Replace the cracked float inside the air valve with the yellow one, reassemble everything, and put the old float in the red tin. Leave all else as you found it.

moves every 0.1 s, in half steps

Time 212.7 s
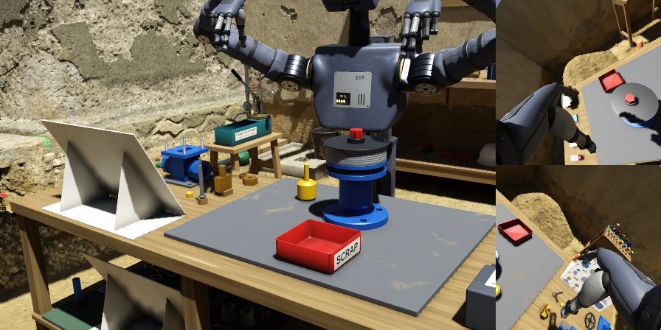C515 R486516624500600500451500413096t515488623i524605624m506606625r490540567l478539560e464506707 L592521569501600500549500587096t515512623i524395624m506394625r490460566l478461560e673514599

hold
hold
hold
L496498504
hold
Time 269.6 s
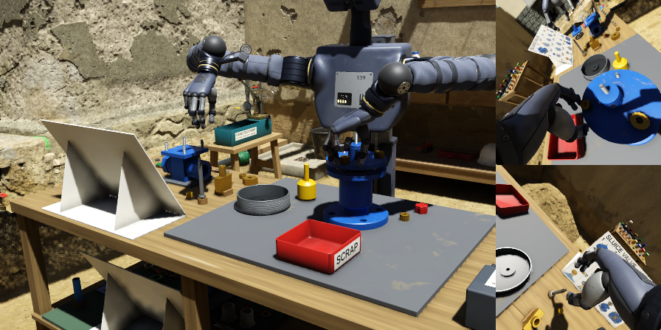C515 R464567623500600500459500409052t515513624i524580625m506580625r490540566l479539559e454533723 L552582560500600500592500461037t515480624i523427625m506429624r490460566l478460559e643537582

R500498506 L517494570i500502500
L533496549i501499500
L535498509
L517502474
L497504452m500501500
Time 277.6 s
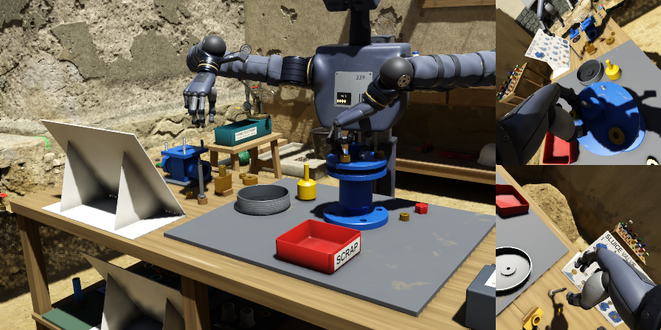C515 R464567624500600500459500409052t515513624i524580625m506580625r490540566l479539559e454533723 L556580569500600499592500461037t515480624i524427625m506427625r490460566l479460559e650534584

L521504487i500499500
L501502483
L482500492
L470500497
L468500485
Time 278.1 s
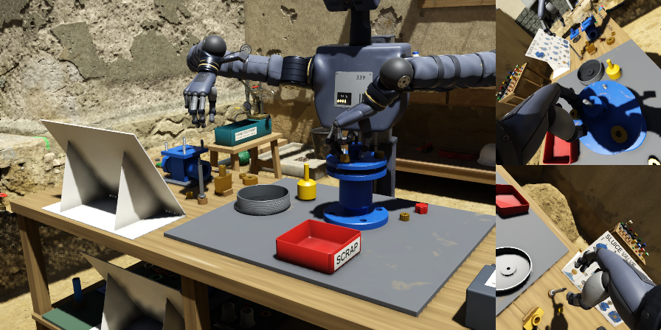C515 R464567624500600500459500409052t515513624i524580625m506580625r490540566l479539559e454533724 L554580567500600500592500460038t515480624i523427625m506427625r490460566l479460559e649535583

L473498476
L485496484
hold
hold
Lt500497500i500503500m500504500
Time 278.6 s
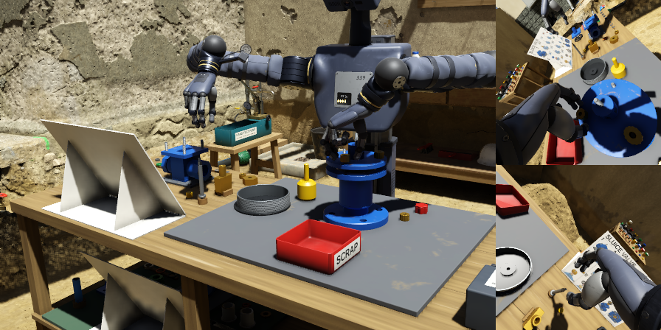C515 R464567624500600500459500409052t515513624i524580625m506580625r490540566l479539559e454533724 L551580565500600500592500461038t515480624i523427625m506427625r490460566l479460559e645535583

Lt500489500i500511500m500511500
Li500511500m500511500
Lt500489500i500510500m500510500
Lt500497500i500502500m500505500
Lt501500499i500502499m500501499
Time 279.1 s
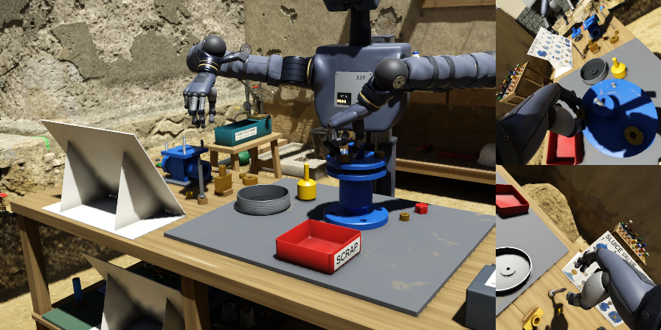C515 R464567624500600500459500409052t515513624i524580625m506580625r490540566l479539559e454533724 L551580564500600500592500461018t514470625i524436626m506438626r490460566l479460559e645535583

Lt502494498i499504498m500503498r500500498l500500499
Lt502489497i499506498m500505497r500500497l501500497
L500500500500494500500m500505498
L500500500500468500500i499507498m500505498r500500497
L501500501500440500500r500500497l501500498e538468512
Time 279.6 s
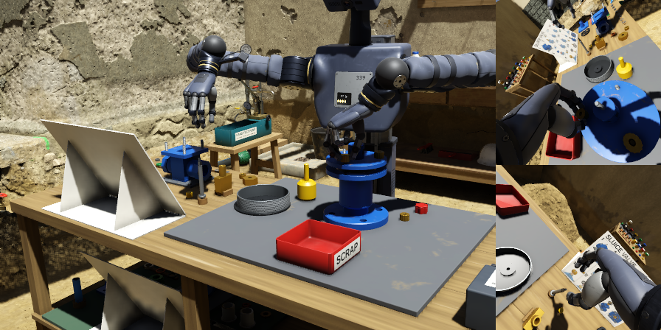C515 R464567624500600500459500409052t515513624i524580625m506580625r490540566l479539559e454533724 L551580564500600500597500476016t513469624i524438625m506439625r490460562l479460556e647534583

L501498501500426500500t503488497m500506498l500500498
L500498500500422500500t504490497m500505498r500500497l500500498
L500498500500422500500t505489497l500500498
L500498497499428501500r500499497l500499498
L500498500500454503500t505489497i499507498m499505498l500499498e495464510
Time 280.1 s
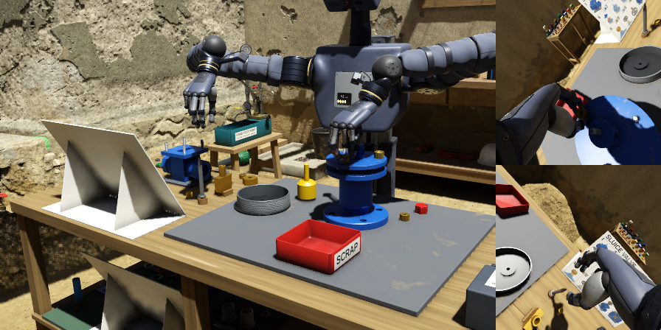C515 R464567624500600500459500409052t515513624i524580625m506580625r490540566l479539559e454533723 L552580564500600499591500542014t512468624i524438625m507441624r490460558l479460553e652522587

Lt506487496i499508498l500499498
Lt507485496i498509498r499499498
Li498509497l500499499
L497496503t507485495i498510497m500503499r500499499l500499499
R499500501 L497484503r500498499
L501470501501500499500
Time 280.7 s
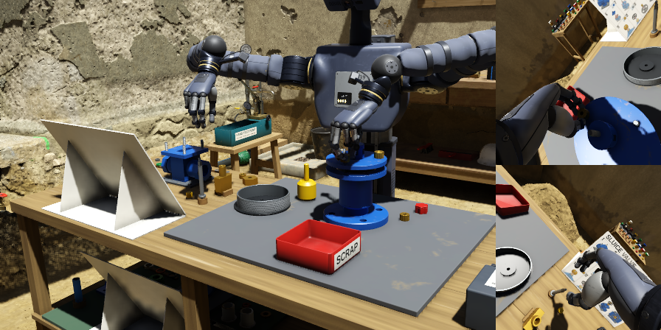C515 R464567623500600500459500409052t515513624i524580625m506580625r490540566l479539559e454533723 L552580564500600500589500545012t513467623i525437626m506443623r490458556l478458551e652520588

L523452496t507485495i497512496
L552450489t502490497i498508498m500503499
L578476482i500503499m500503499
L588506475500502500500t497510505i501495502m501495503r500503510l501503509e572522521
L559514482t498507503i501498501m500497502l501503508
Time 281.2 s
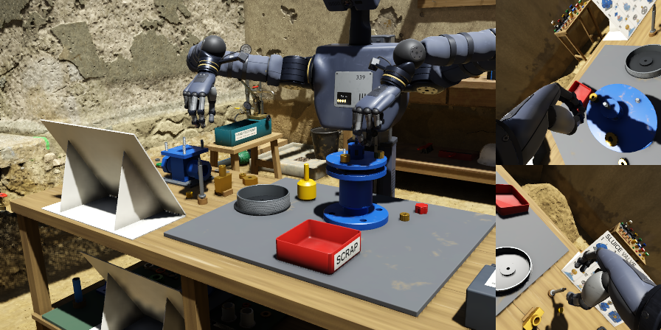C515 R464567624500600500459500409052t515513624i524580625m506580625r490540566l479539559e454533724 L566572560500600500590500545000t517457621i523445624m506446623r490458557l478459552e666521592

Lt498509504i501496502m500495503r500502507
Lm500498501r500500502
Lt500504501i500497501m500497501r500500501l500500501
L490498504500520500500t500510500i500490500m500489500
L477496507500550500500t500514500i500486500m500486500r500500501
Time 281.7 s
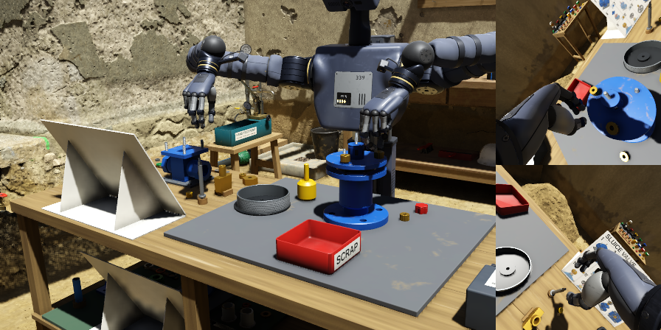C515 R463567624500600500459500409052t515513624i524580625m506580625r490540566l479539559e454533724 L568573560500600500592500539014t515467625i524439626m506439625r490460565l479461559e667523592

L454496512500572500500
L435498518500582500500
L429506520500582500500e410520468
L438514518500576500500
L463522512500550500500
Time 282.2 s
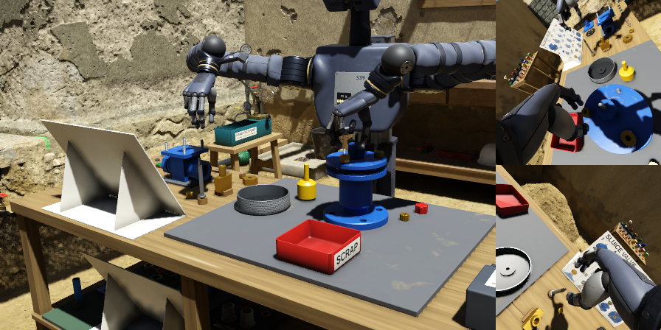C515 R463567624500600500459500409052t515513624i524580625m506580625r490540566l479539559e454533724 L552574564500600500595500469038t515480625i524427626m506427625r490460566l479461560e647529584

L488530505499520501500
L501530501499504501500
L503526500
L500518500
hold
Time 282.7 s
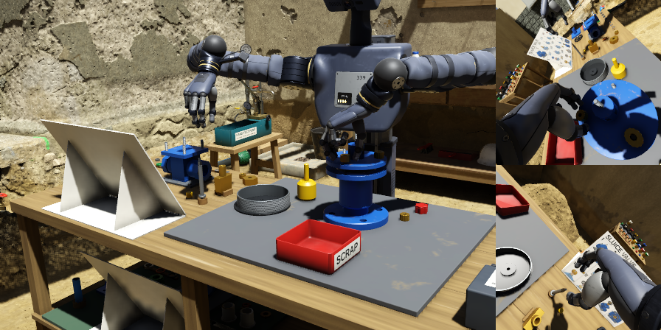C515 R464567624500600500459500409052t515513624i524580625m506580625r490540566l479539559e454533724 L551581565500600500592500460038t515480625i524427626m506427625r490460566l479461560e644533583

hold
hold
hold
hold
L512500516
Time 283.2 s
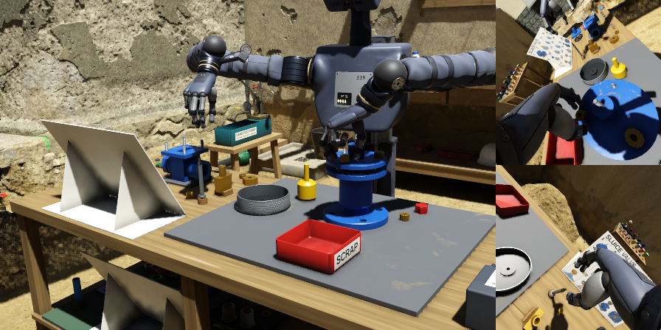C515 R464567624500600500459500409052t515513624i524580625m506580625r490540566l479539559e454533724 L551581565500600500592500461038t515480625i524427626m506427625r490460566l479461560e644533583

L525498528
L534498520
L533498500
L516500475e504496502
L497502455
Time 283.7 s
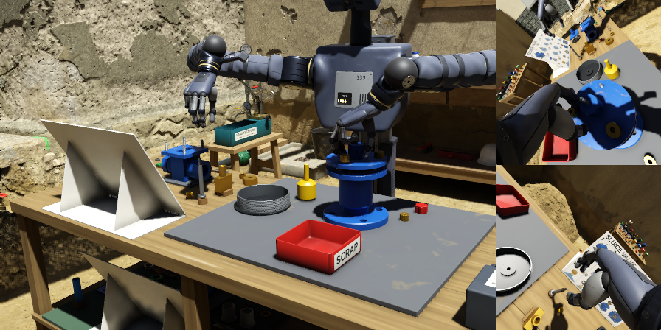C515 R464567624500600500459500409052t515513624i524580625m506580625r490540566l479539559e454533724 L557580568500600500592500460040t515480625i524427626m507423626r490460566l479461560e651533584

L486502440499498499500
L485504438m498510498
L477504462m499511498
L472504501i496511499m500504499
L490500549i498508499m500499500e510490502
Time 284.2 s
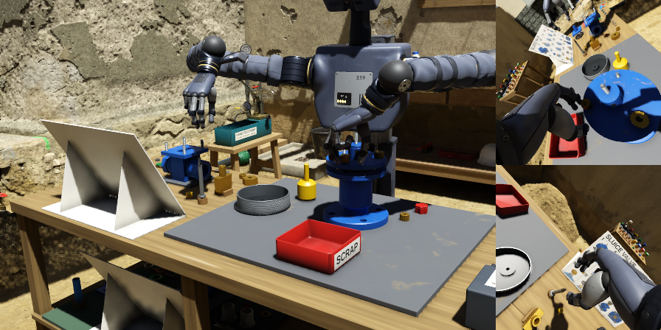C515 R464567623500600500459500409052t515513624i524580625m506580625r490540566l479539559e454533724 L552581559501600500592500461037t515480625i524426626m506429625r490460566l479461560e642534582

L519496572i499502500e549486510
L536496549i500499500e548494508
L533498510e536500508
L517500477
L495502464
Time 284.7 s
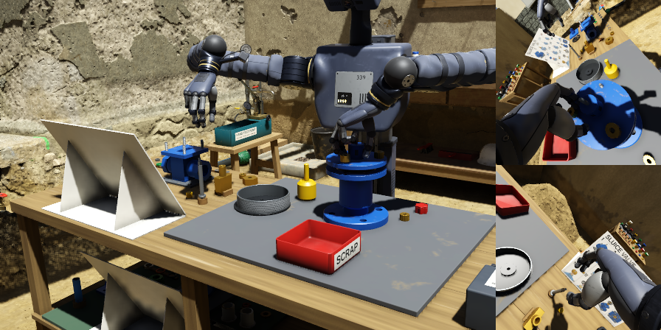C515 R464567624500600500459500409052t515513624i524580625m506580625r490540566l479539559e454533724 L558580568500600500592500461039t515480625i523427625m507424625r490460566l479461560e651533584

L470500473
L456498483t500494500i500504500m497505500
L468504494t500487499i500512500m499501499
Lt500487500
Lt500499500i500503500m500502500
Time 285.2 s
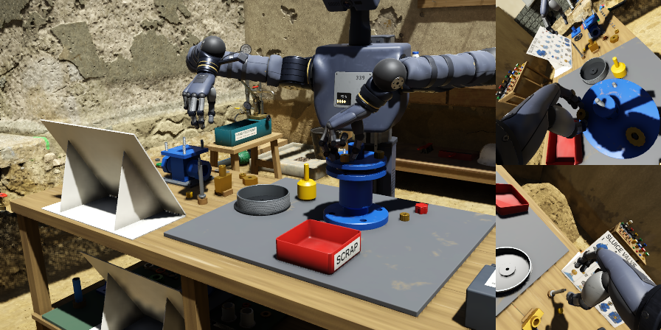C515 R463567623500600500459500409052t515513624i524580625m506580625r490540566l479539559e454533723 L551581564501600500592499461026t515471625i524436626m507425625r490460566l479461560e644533583

Lt501497498i500498499m500507499r500500499l500500499
Lt502491496i499501498m500510498r500500497l501500498
L497500500500496500500t502484495i499505498m499510498l501500497
L497498500500468500500m499506499r500500497e522482507
L499498501500438500500i500504499m500504499r500500497l501500497
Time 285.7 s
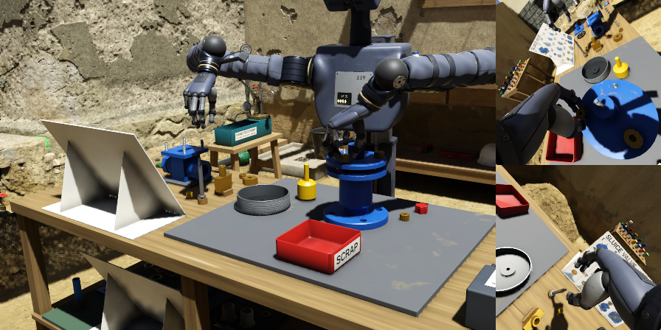C515 R464567623500600500459500409052t515513624i524580625m506580625r490540566l479539559e454533723 L551580564501600500595499470018t515469623i523436624m506436623r490460563l479461557e646532583

L498496504499426501500t502486496i499505499m500502500r500500497e534454518
L497496503499422501500t503486496i499507498m500503499r500500497l500499498
L494498500500422500500t504486496m500504499r500500497l500500498
L496498498500428503500t505486496m500505498l500500498
L497498500500454503500t507485496m500503499r500499498l500499498e491458514
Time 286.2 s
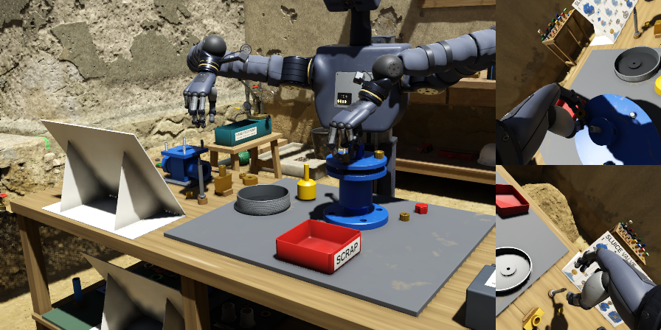C515 R464567624500600500459500409052t515513624i524580625m506580625r490540566l479539559e454533723 L552580565501600500592499538015t511467623i524437624m506438623r490460559l479461553e651518588

hold
Lt508486496i499507499r500499499l500499499
L496498501t509486496r499499499l500499499
L496496501
L494486503
L499472501t509485495r500499499l500499499
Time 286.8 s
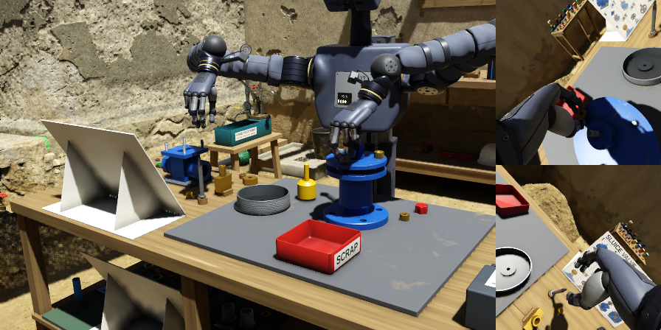C515 R464567623500600500459500409052t515513624i524580625m506580625r490540566l479539559e454533723 L552580565500600500589500545015t512467624i524437625m506438623r490459557l478459552e651516589

L524466494
L559474485t501489496m500502500r500498499
L583490476t497496499i500502499m500502500e571516517
L594504473t496512505i501497502m500497503r500502507l501502506e575522521
L562508482t498513505i501496502m500497503r500503510l501503509
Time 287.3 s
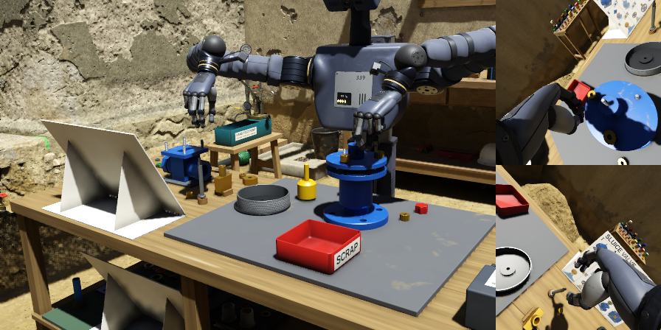C515 R464567624500600500459500409052t515513624i524580625m506580625r490540566l479539559e454533724 L567575560500600500589500545000t516455620i523443624m506441623r490458557l478459552e666519593

L520504495t499505502i500499501m500499501r500502508l501502507
Lt499504501i500500501m500502500r500500505l500501504
Li500501500
Lr500500501
hold
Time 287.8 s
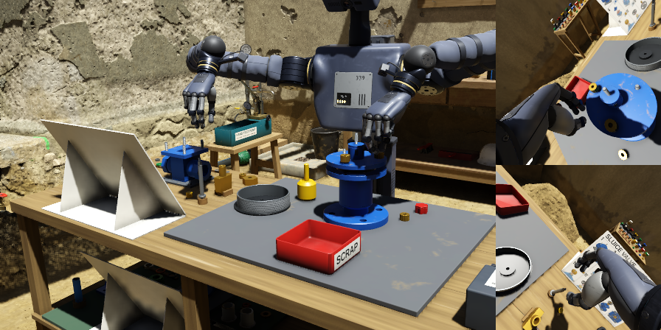C515 R463567624500600500459500409052t515513624i524580625m506580625r490540566l479539559e454533724 L570575559500600500589500545010t515466624i524441625m506440625r490460566l478461560e668520594

L499498501500506500500t500506500i500494500m500495500
L486488505500532500500t500514500i500486500m500486500
L468480510500560500500
L447486513500578500500i500491500
L430496517500584500500e416524463
